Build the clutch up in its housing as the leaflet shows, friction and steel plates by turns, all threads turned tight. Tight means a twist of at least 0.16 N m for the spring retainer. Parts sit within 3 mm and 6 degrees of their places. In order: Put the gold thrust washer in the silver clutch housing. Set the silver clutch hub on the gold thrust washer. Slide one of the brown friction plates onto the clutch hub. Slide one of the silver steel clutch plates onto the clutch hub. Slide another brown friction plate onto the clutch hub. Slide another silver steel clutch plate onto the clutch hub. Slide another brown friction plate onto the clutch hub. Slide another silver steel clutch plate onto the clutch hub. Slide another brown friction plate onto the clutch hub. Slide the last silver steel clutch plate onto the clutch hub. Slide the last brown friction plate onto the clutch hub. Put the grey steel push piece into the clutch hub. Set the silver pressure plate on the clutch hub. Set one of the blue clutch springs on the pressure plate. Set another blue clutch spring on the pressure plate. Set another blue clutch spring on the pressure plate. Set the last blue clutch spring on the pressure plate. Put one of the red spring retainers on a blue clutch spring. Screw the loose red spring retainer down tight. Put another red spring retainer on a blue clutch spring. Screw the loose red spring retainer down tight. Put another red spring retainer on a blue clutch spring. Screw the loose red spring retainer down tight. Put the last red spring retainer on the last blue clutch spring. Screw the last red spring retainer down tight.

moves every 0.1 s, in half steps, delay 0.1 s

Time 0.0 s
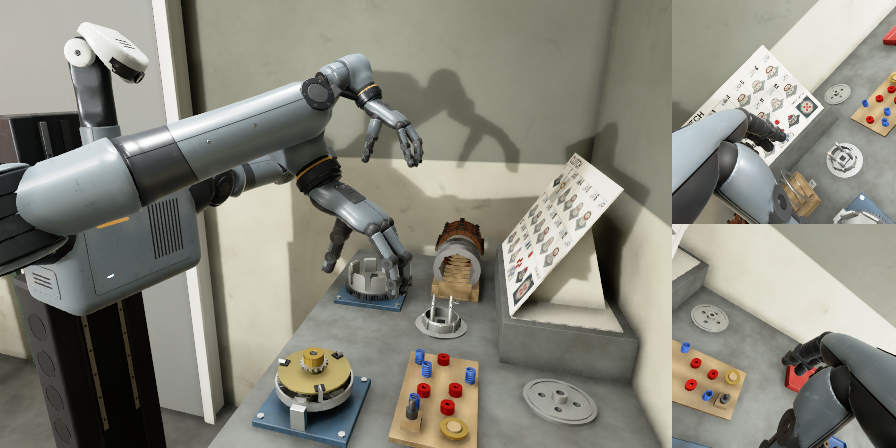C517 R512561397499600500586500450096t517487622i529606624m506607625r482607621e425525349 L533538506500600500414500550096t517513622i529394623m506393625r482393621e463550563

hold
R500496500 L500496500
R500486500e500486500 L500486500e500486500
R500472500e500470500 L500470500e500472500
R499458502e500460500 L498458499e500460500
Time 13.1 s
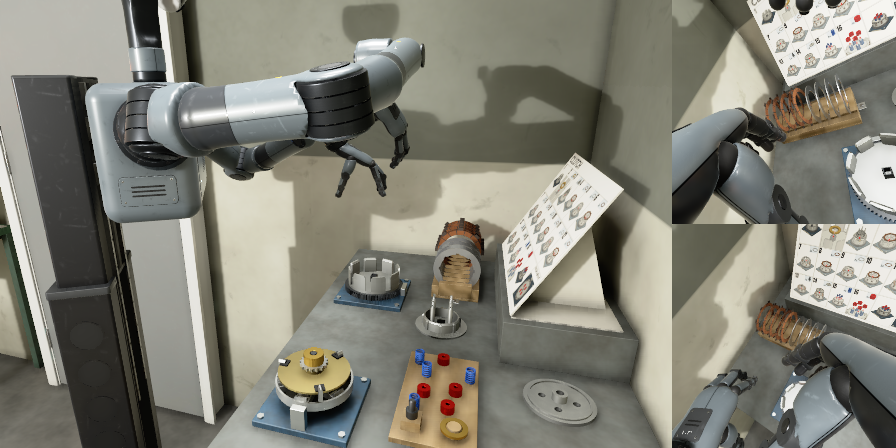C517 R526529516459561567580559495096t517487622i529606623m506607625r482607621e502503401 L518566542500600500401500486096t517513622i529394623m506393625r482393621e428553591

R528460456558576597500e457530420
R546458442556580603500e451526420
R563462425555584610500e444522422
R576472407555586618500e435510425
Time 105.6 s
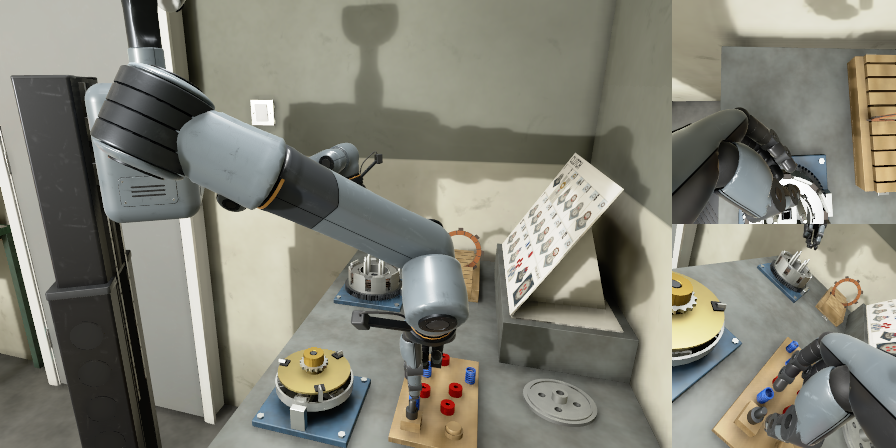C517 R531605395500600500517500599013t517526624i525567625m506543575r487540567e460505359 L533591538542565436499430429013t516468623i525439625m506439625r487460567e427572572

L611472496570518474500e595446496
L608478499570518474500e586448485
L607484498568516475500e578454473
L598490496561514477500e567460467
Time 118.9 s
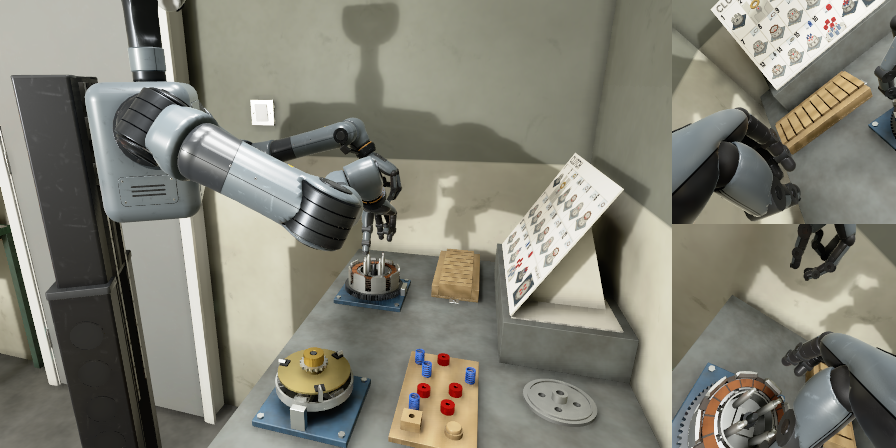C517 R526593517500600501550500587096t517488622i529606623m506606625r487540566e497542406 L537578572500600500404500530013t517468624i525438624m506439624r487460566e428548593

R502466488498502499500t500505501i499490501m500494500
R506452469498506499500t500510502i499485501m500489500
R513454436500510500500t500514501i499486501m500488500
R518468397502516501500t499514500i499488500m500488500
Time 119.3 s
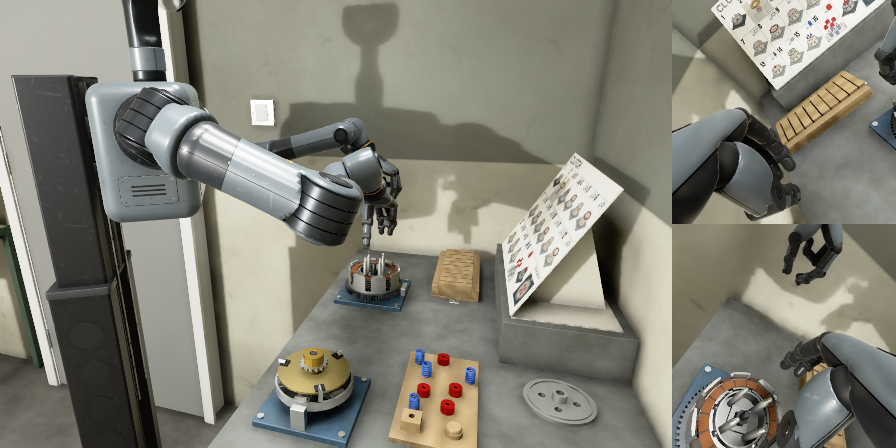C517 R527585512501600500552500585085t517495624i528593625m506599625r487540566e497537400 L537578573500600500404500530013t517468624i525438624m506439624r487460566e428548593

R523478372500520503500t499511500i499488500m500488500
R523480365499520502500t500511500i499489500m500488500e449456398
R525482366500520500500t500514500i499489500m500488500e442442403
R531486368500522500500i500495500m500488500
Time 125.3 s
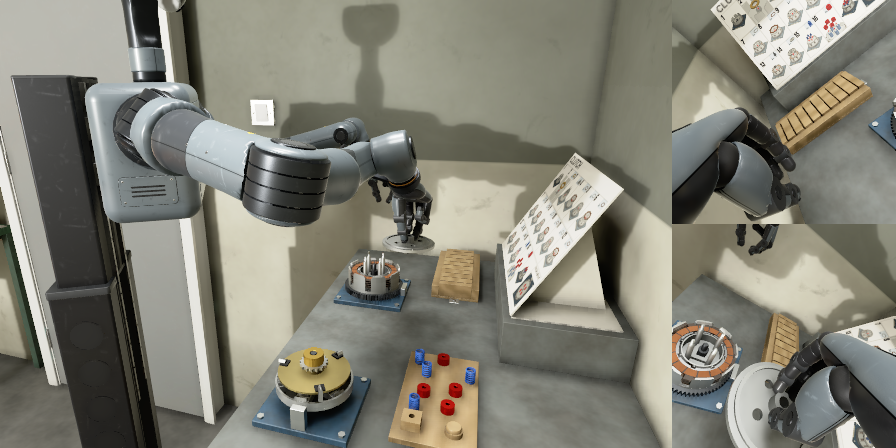C517 R539577484500600500554500584014t516533623i525563624m506564624r486543556e488524379 L537578572500600500404500530013t517468624i525438624m506439624r487460566e428548593

R451544617500474500500
R452544612500474500500
R457542602501476498500
R471538572501484498500
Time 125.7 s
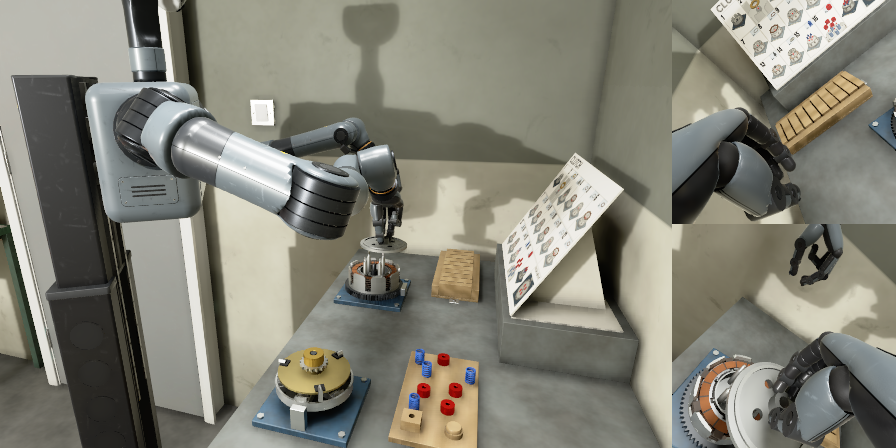C517 R527588512500600499534501594014t516533623i525563624m506564624r486543556e498536401 L537578572500600500404500530013t517468624i525438624m506439624r487460566e428548593

R482532539502492501500
R493518515503496500500
R499506502t504519493m500489495
R500500497
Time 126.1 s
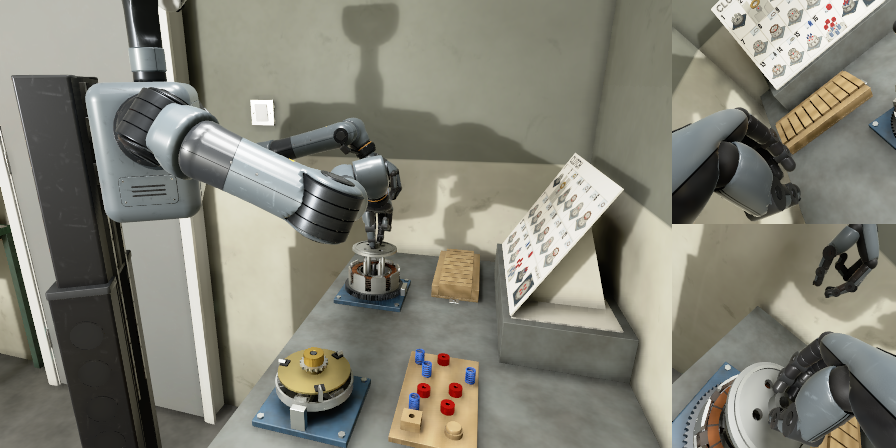C517 R525592517500600500529500596014t516533623i525563624m506564624r486543556e498539406 L537578572500600500404500530013t517468624i525438624m506439624r487460566e428548593

hold
R500500500500502500500
R500508500503508500500
R500518497504512498500
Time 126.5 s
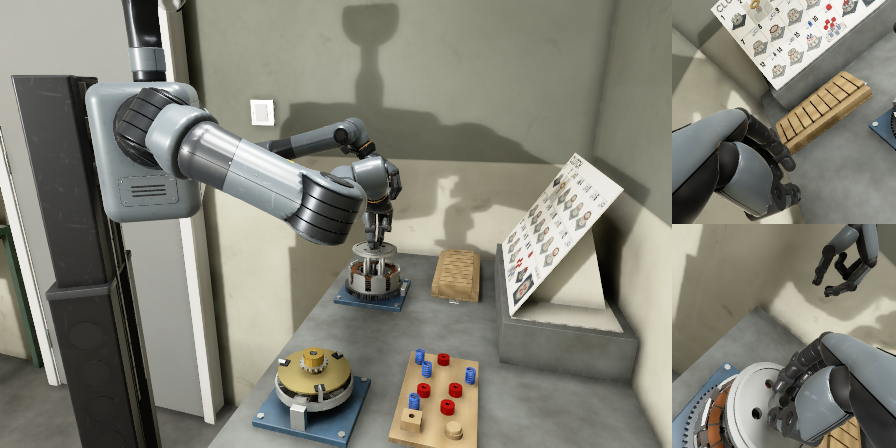C517 R525593517500600501532499595014t517533623i525563624m506564624r486543556e498540406 L537578572500600500404500530013t517468624i525438624m506439624r487460566e428548593

R497526498504510498500
R498528499t502515496i499492498m500492497
R500518500500502500500t500505499i500497499m500497499
R500506500t500499500i500501500m500501500
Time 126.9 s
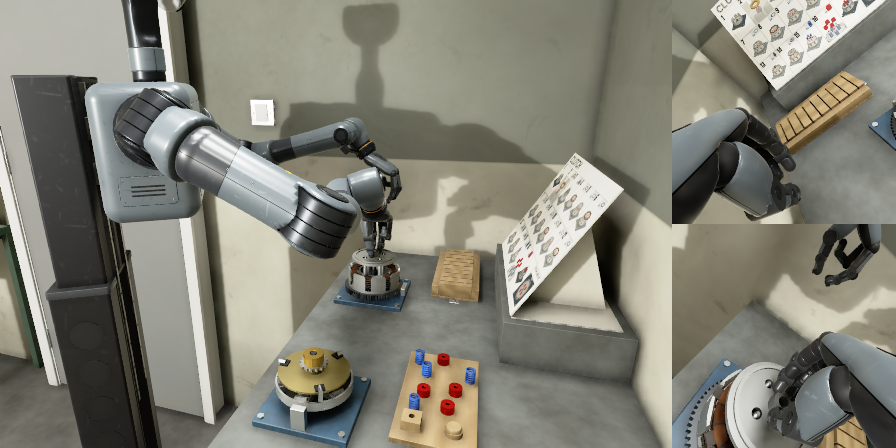C517 R525598517500600503536497593015t517532623i525563624m506564624r486543556e496544405 L537578572500600500404500530013t517468624i525438624m506439624r487460566e428548593

R500500500
Rt500499500i500502500m500502500
Rt500497500i500503500m500503500r500499501
Rt500494500i500505500m500504500r500499505
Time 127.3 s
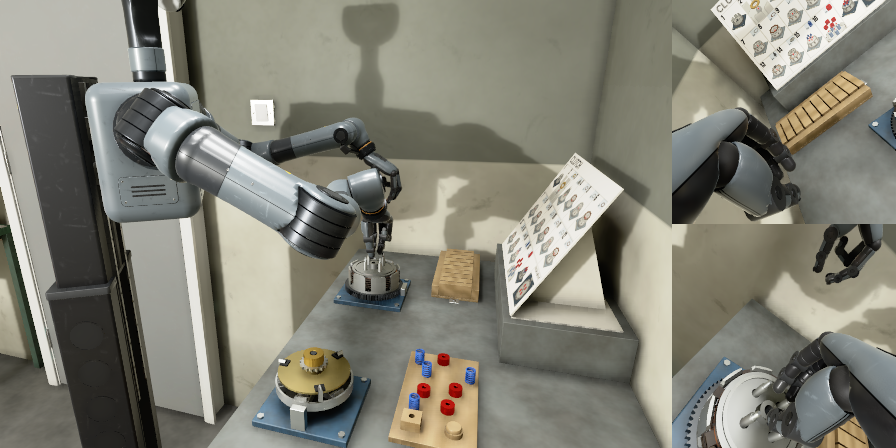C517 R525598517501600502537498593019t517530623i525565624m506566624r486543556e496544405 L537578572500600500404500530013t517468624i525438624m506439624r487460566e428548593

Rt500494500
Rr500499505
Rr500499505
R498488499r500499505
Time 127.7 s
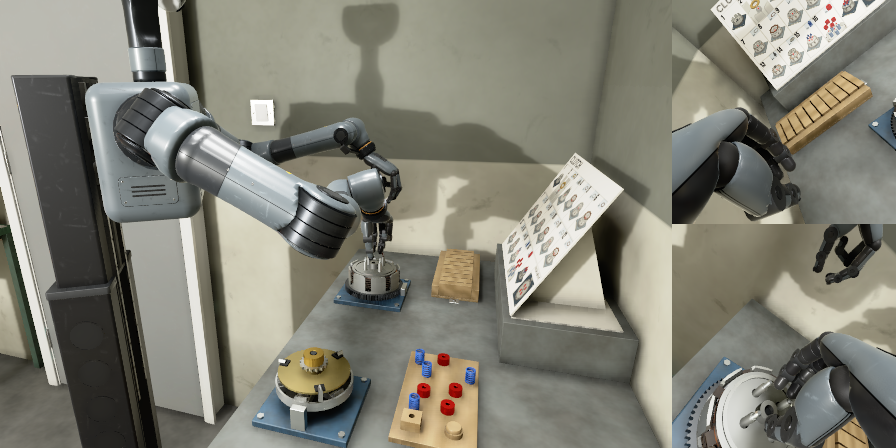C517 R525598517501600502537498593028t517525623i526569624m506569624r487542562e496544405 L537578572500600500404500530013t517468624i525438624m506439624r487460566e428548593

R501476496t500499500i500501500m500501500r500499504
R503460480500504500500e505474478
R508452455500510500500
R516462416500520500500
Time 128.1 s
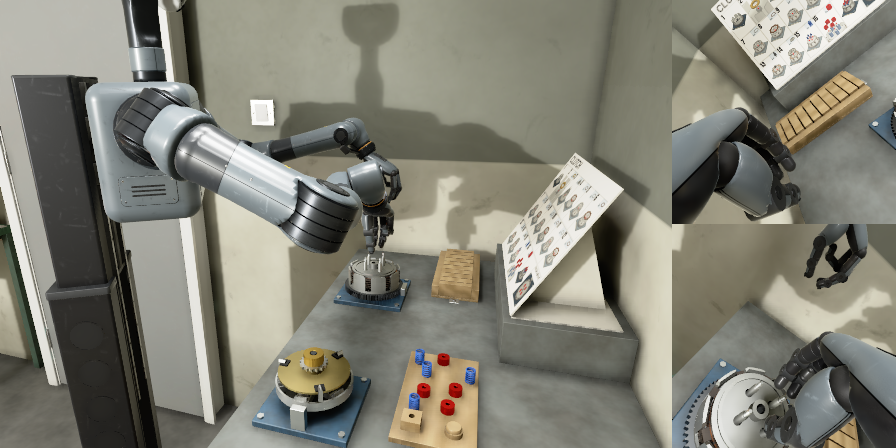C517 R525592514501600502539497592029t517524623i526570624m506570624r487540567e496541403 L537578572500600500404500530013t517468624i525438624m506439624r487460566e428548593

R522480382499526502500
R525490366499530502500
R526496365499530502500
R526506368499530502500e439456413
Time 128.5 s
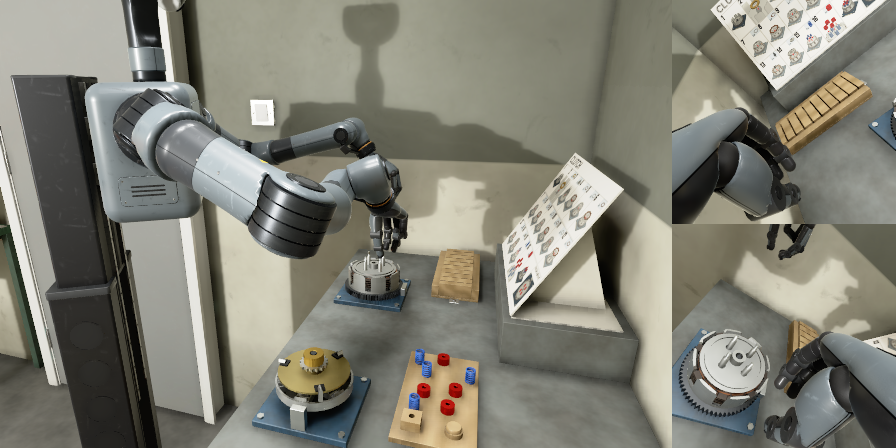C517 R530588489501600502556498583030t517524623i526570624m506570624r487540567e489536385 L537578572500600500405500530013t517468624i525438624m506439624r487460566e428548593

R525516369499530502500e439452426
R525528369497530500500e437454435
R525538372497530500500
R526546375499528502500
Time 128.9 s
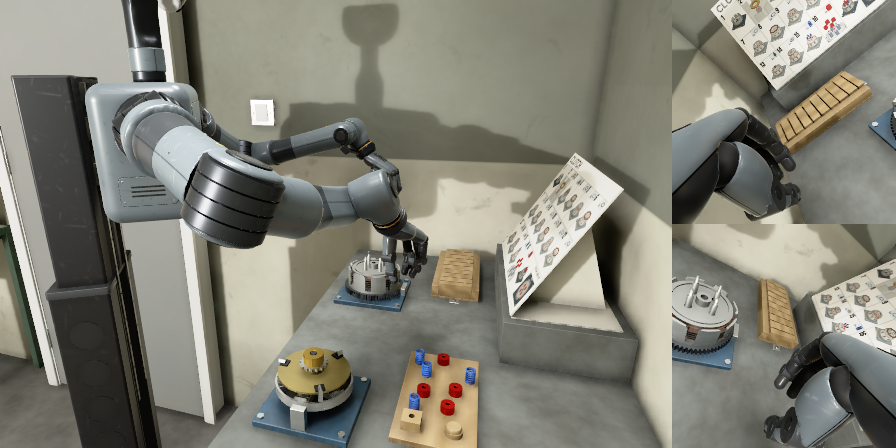C517 R536592460501600501573499568030t517524623i526570624m506570624r487540567e475526368 L537578572500600500405500530013t517468624i525438624m506439624r487460566e428548593

R523554378499526502500
R524554383497526500500
R521552394497526500500
R515546427500518500500
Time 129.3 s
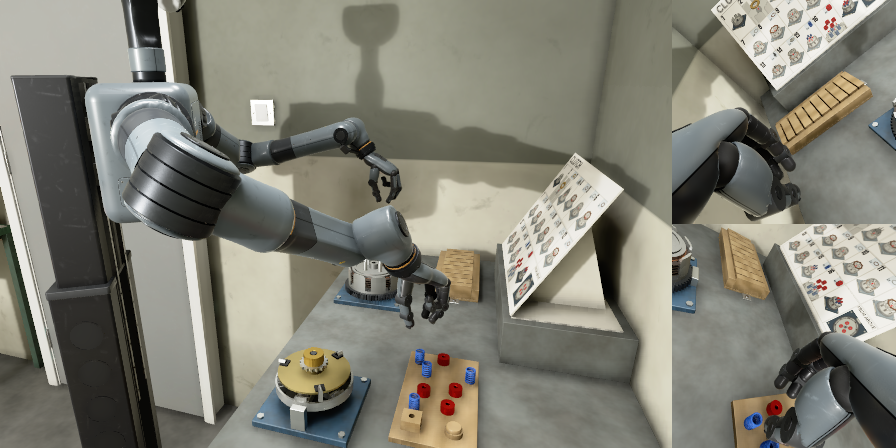C517 R541603434500600500585500552030t517524623i526570624m506570624r487540567e464521361 L537578572500600500404500530013t517468624i525438624m506439624r487460566e428548593

R507538462500508500500
R501522486
R500508497
hold
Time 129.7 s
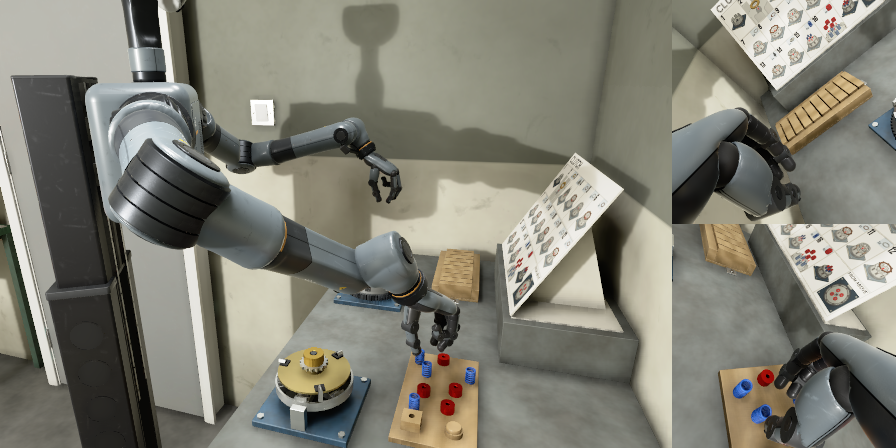C517 R542610426500600500588500547030t517524623i526570624m506570624r487540567e461522359 L537578572500600500404500530013t517468624i525438624m506439624r487460566e428548593

hold
R500520500
R500540500t500502500i500498500m500498500
R500546500t500507500i499492500m500492500
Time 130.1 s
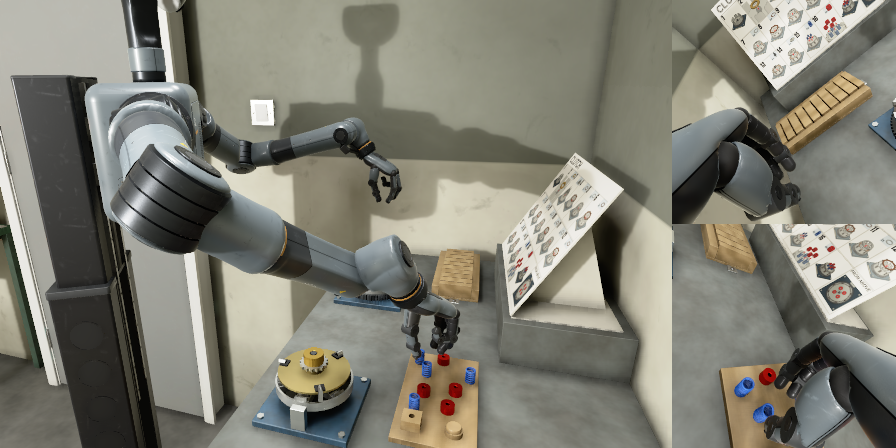C517 R542614427500600500588500547029t517524623i526570624m506570624r487540567e462526360 L537578572500600500404500530013t517468624i525438624m506439624r487460566e428548593

R500538500t500511500i499489500m500489500
R500524500t500501500i500499500m500499500
Rt500506499i500498499m500498499r500500498
R500500500t500502500i500496500m500496500r500499500
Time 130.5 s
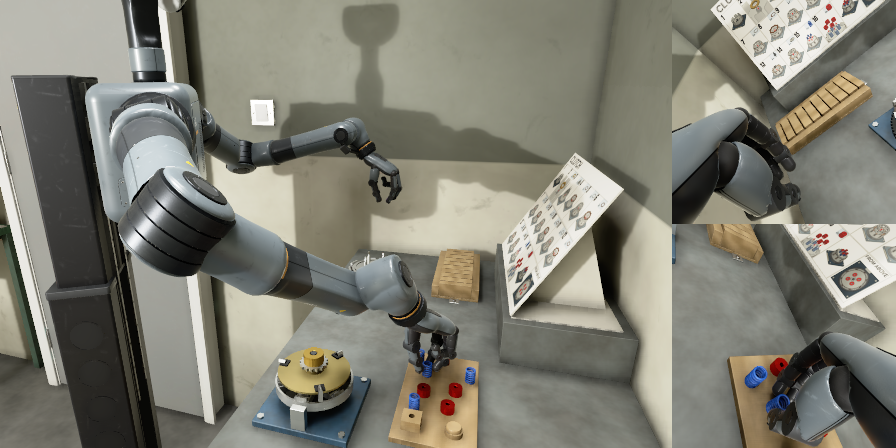C517 R542620427500600500588500547016t517531623i525563625m506563624r487540567e462530361 L537578572500600500404500530013t517468624i525438624m506439624r487460566e428548593

Ri500496500m500496500r500500501
Rt500497501i500499501m500499501r500500501
Rt501505498i500500499m500500499
Rt501511496i500497498m500497498r500500497
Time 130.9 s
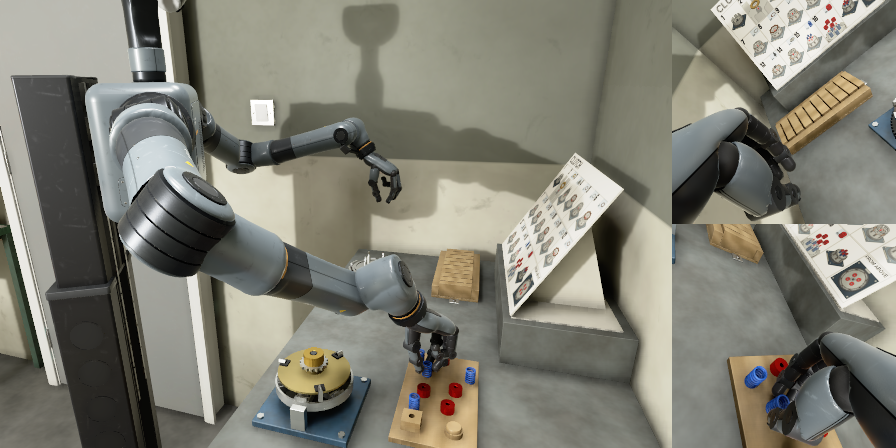C517 R542619427500600500588500547013t517531624i525561625m506561625r487540567e462530361 L537578572500600500404500530013t517468624i525438624m506439624r487460566e428548593

R500490500t501515495i500494497m500494497
R500476500t501511497r500500497
R500460500i499493498m500494497r500500497
R499450504r500500497
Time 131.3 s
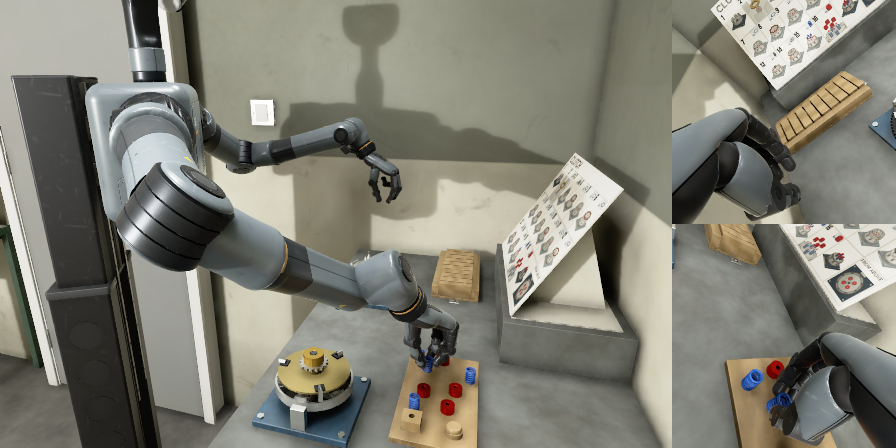C517 R542615427500600500588500547008t517535622i525560624m506560624r487540563e461527360 L537578572500600500404500530013t517468624i525438624m506439624r487460566e428548593

R495442519500502500500t502511497m500494498r500500497
R492440542r500500497
R489448575500502500500e524500512
R482460603500504500500r500501497e535530523
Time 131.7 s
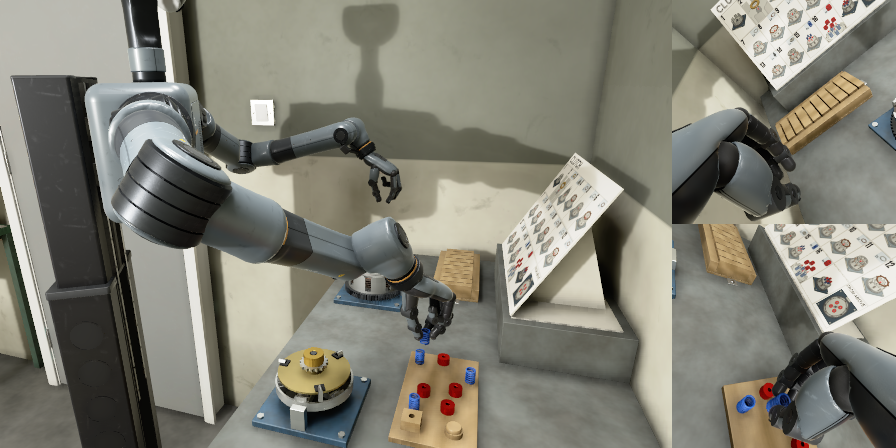C517 R541604433500600500589500546008t517535623i525560624m506559624r487540560e462522360 L537578572500600500404500530013t517468624i525438624m506439624r487460566e428548593

R481466617
R481466620500502500500
R481470620500504500500r500501499
R480472622
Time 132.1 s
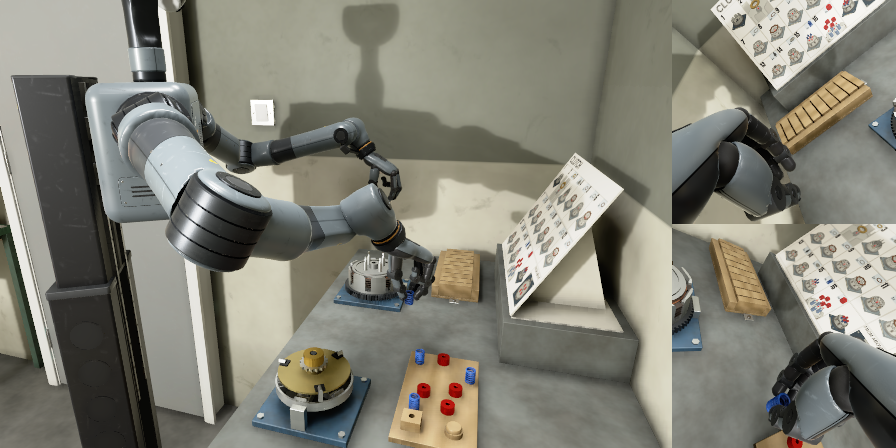C517 R537596458500600500590500544008t517535623i525560624m506559624r487541557e471532366 L537578572500600500404500530013t517468624i525438624m506439624r487460566e428548593

R478476621502502501500
R480478622502504501500e559546590
R480482622500504500500e558538600
R481484620e550532604
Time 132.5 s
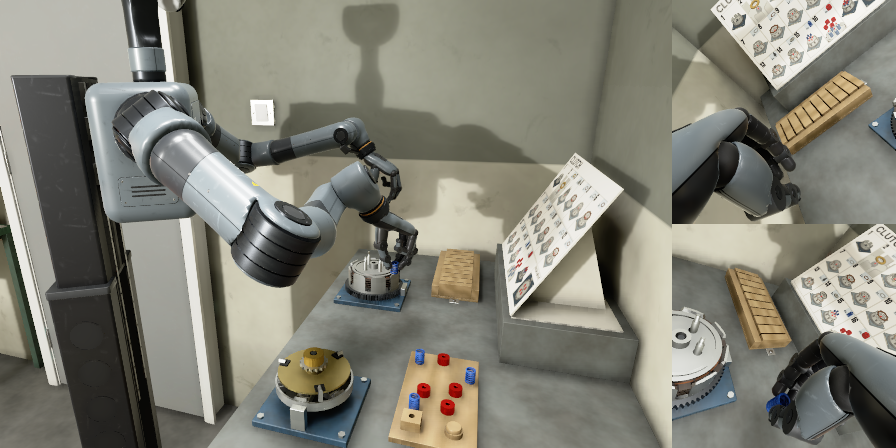C517 R533591484499600501591500541008t517535623i525560624m506559624r487542557e483544383 L537578572500600500404500530013t517468624i525438624m506439624r487460566e428548593

R480486615500502500500e540526604
R482488603500504500500e531516596
R485500573
R492512539
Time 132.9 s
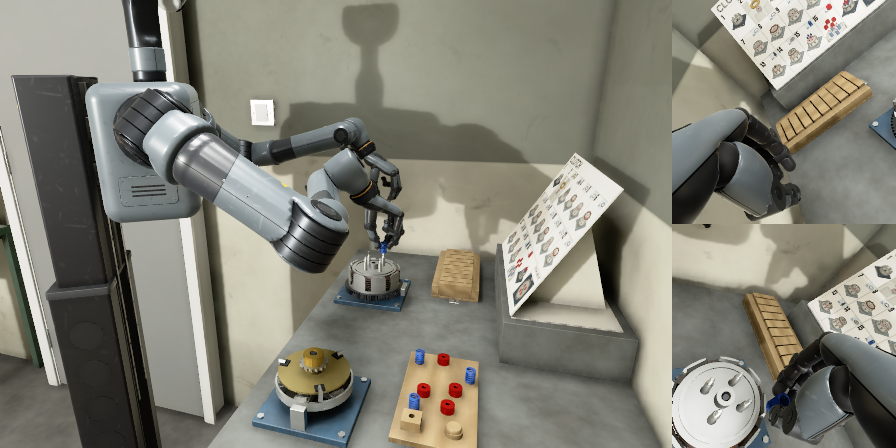C517 R529589508499600500592501539008t517535623i525560624m506559624r487542557e493550406 L537578572500600500404500530013t517468624i525438624m506439624r487460566e428548593

R497510513503500500500
hold
R500500500
R500500500
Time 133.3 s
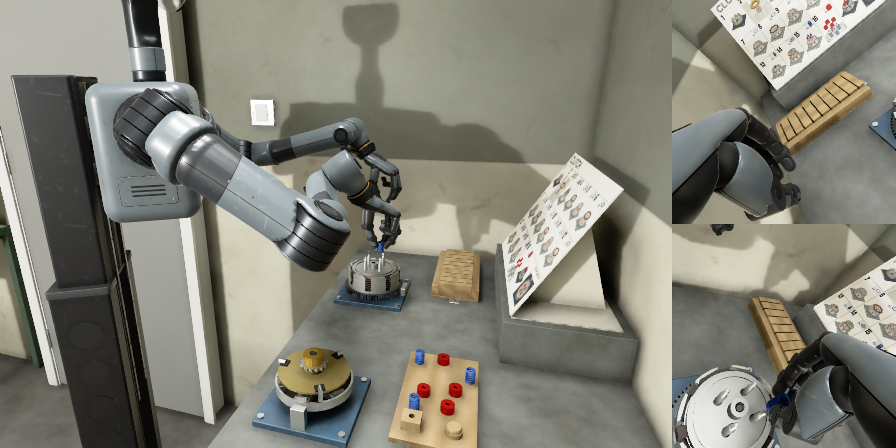C517 R528591511499600501592500539008t517535623i525560624m506559624r487542557e493551411 L537578572500600500404500530013t517468624i525438624m506439624r487460566e428548593

R500502500
R498516499498500499500
R497530500497500498500
R497538500497500498500
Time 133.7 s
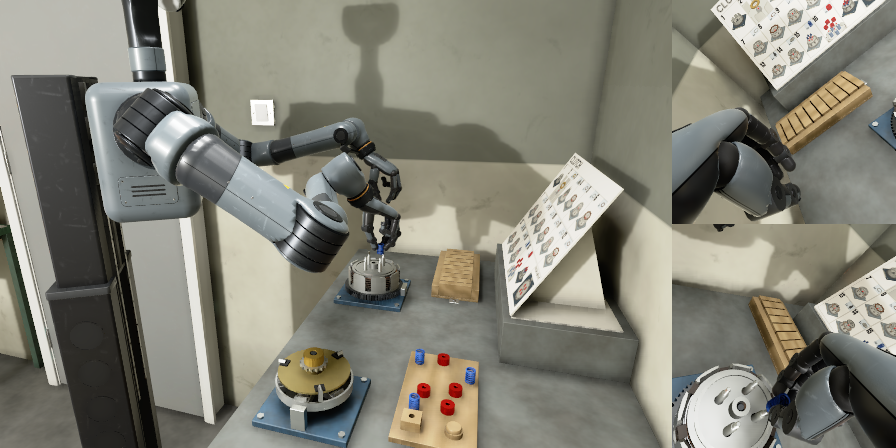C517 R528593511500600500592500539008t517535623i525560624m506559624r487542557e493551411 L537578572500600500404500530013t517468624i525438624m506439624r487460566e428548593

R499540502
R500538500
R500530500t501509497i500495498m500496498r500501500
R498518499t500503499i500498499m500499499r500501500
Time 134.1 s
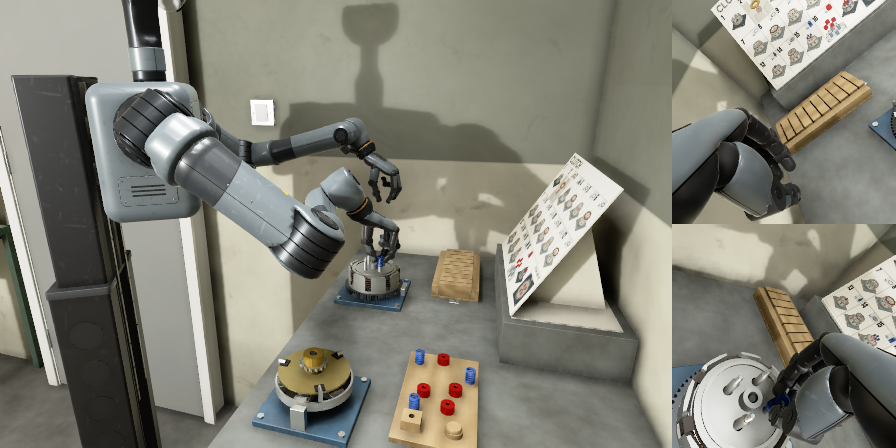C517 R528601511501600499592500539008t517535623i525560624m506559624r487542557e491554412 L537578572500600500404500530013t517468624i525438624m506439624r487460566e428548593

Rt500499500i500501500m500501500r500499500
Rt500499500i500501500m500501500r500499500
R500500500t500498500i500502500m500502500
Rt500498500i500503500m500502500
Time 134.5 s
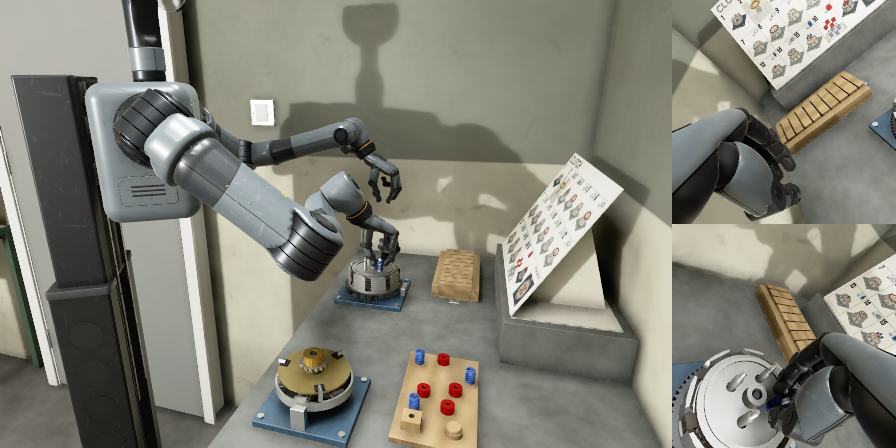C517 R528603511501600499592500539012t517533623i525562624m506561624r487542557e490555412 L537578572500600500404500530013t517468624i525438624m506439624r487460566e428548593

Rt500495500i500505500m500506500r500500502
Rt500495500r500499505
Ri500503501r500499505
R500496500t500497501r500499506
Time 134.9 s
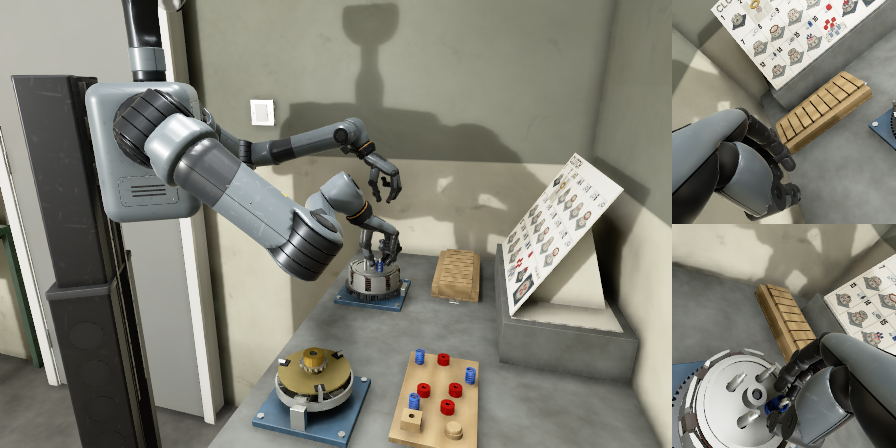C517 R528603511501600499592500539022t517528623i525566624m506566624r487541560e490555412 L537578572500600500404500530013t517468624i525438624m506439624r487460566e428548593

R500480500r500499505e508488499
R501460496t500496501i500503500m500503501
R509448476500502500500r500500502
R519446451500504500500
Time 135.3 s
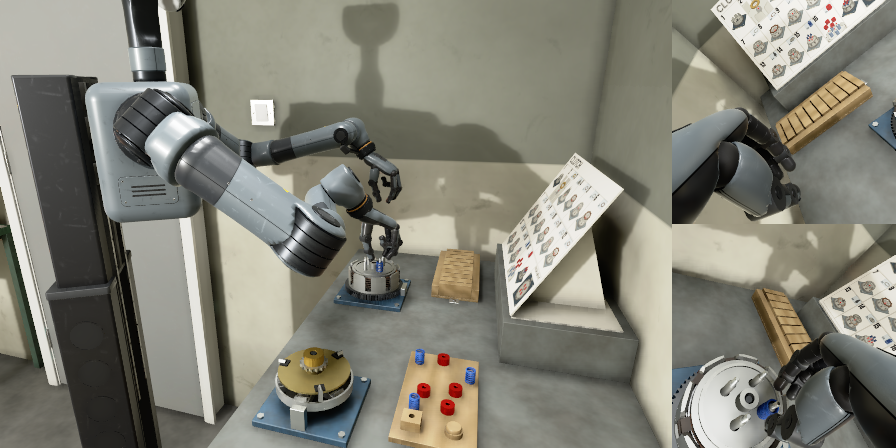C517 R528597511501600499592499539027t516525624i525569625m506569625r487540566e492553411 L537578572500600500404500530013t517468624i525438624m506439624r487460566e428548593

R531460412500506500500m500501500
R542478383500506500500e479466401
R548488369500506500500e469460394
R548492369500508500500e462456400
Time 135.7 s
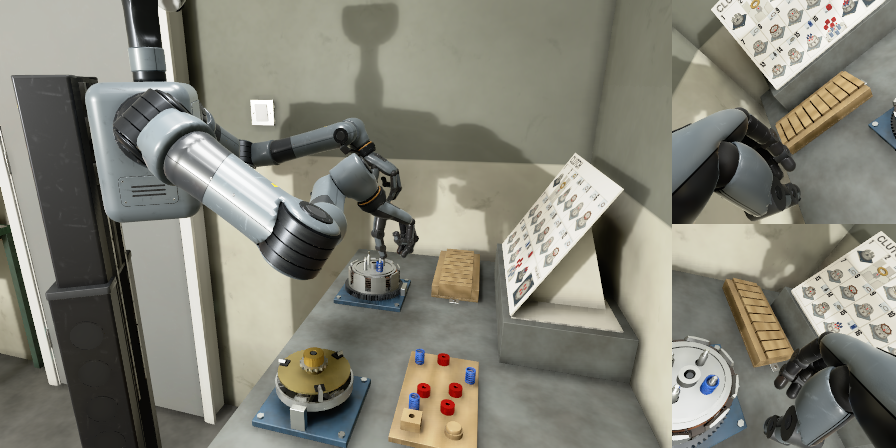C517 R536590490501600499594499535030t516523624i526570625m506570625r487540566e490548396 L537578572500600500404500530013t517468624i525438624m506439624r487460566e428548593

R547502371500508500500
R548510372500508500500
R547524374500506503500
R546534375500506503500
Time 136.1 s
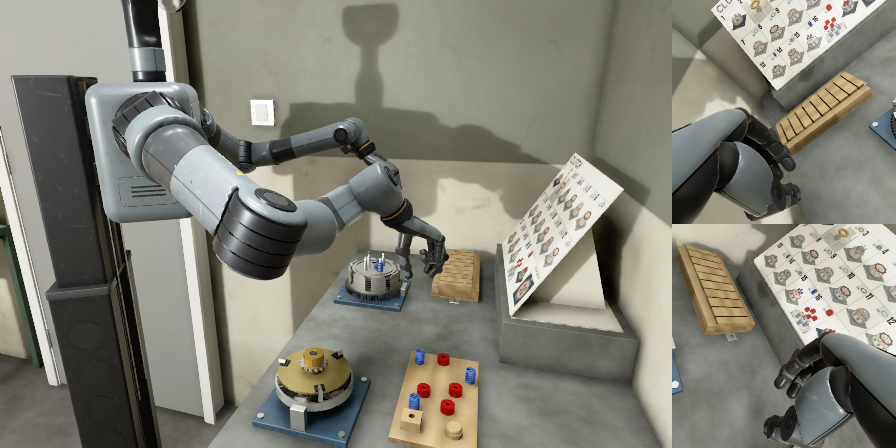C517 R546591462501600500596499529030t516523624i526570625m506570625r487540566e480539376 L537578572500600500405500530013t517468624i525438624m506439624r487460566e428548593

R546542375500508500500e461462456
R546548378500508500500
R544550384500506500500
R538548395500506500500
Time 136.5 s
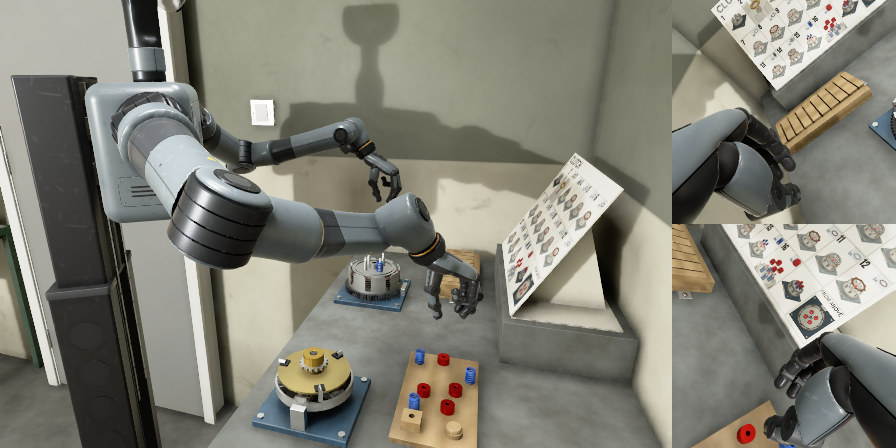C517 R555600436500600500597500525030t516523624i526570625m506570625r487540566e471531367 L537578572500600500404500530013t517468624i525438624m506439624r487460566e428548593

R526544426
R514538460
R506522487498502499500
hold
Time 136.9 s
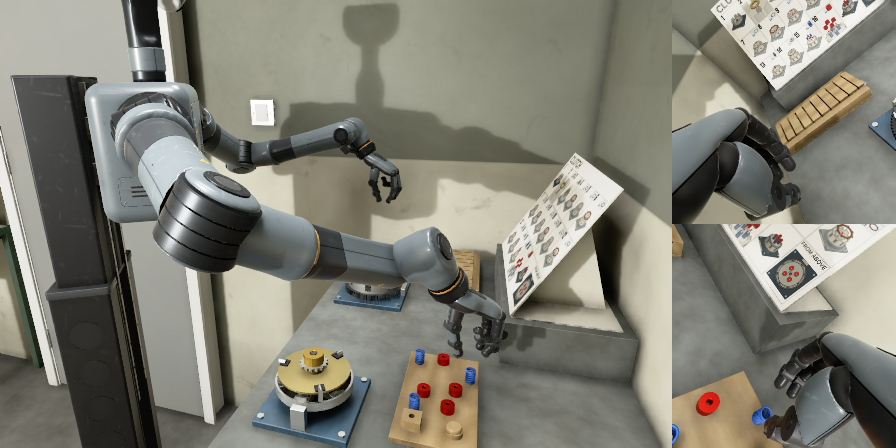C517 R560609422499600500597500523030t516523624i526570625m506570625r487540566e468531365 L537578572500600500404500530013t517468624i525438624m506439624r487460566e428548593

hold
hold
hold
hold
R500522500
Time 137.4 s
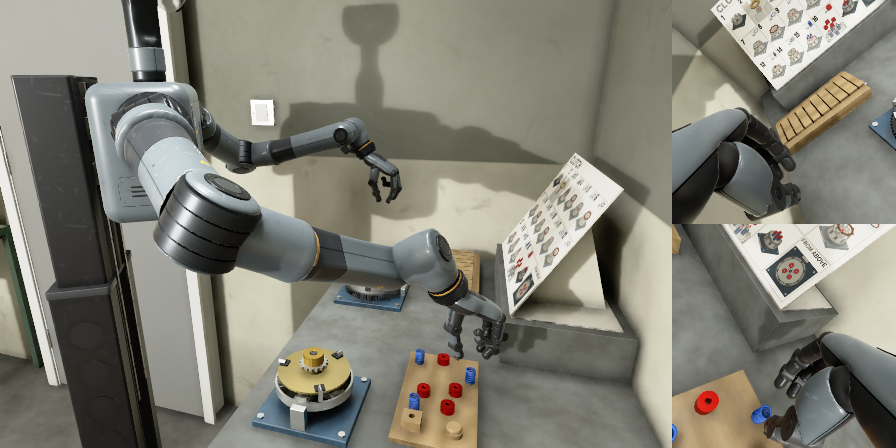C517 R560610422500600500598500522030t516523624i526570625m506570625r487540566e468532365 L537578572500600500404500530013t517468624i525438624m506439624r487460566e428548593

R498542499t500505500i500497500m500497500
R498548499t500511500i499491500m500491500
R501540498t500507500i499488500m500489500
R501524498t500507500i499494500m500494500
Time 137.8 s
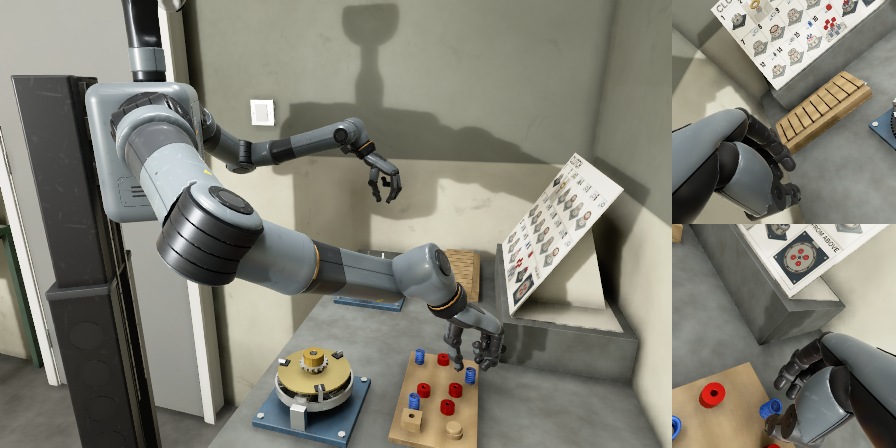C517 R560617422500600500598500522023t516528624i525567625m506567625r487540566e468536366 L537578572500600500404500530013t517468624i525438624m506439624r487460566e428548593

R500508500t501503499m500499499
Rt501508498i500498499m500498499
Rt501512496i500494498m500495498r500500497
Rt501515495i499491497m500492497
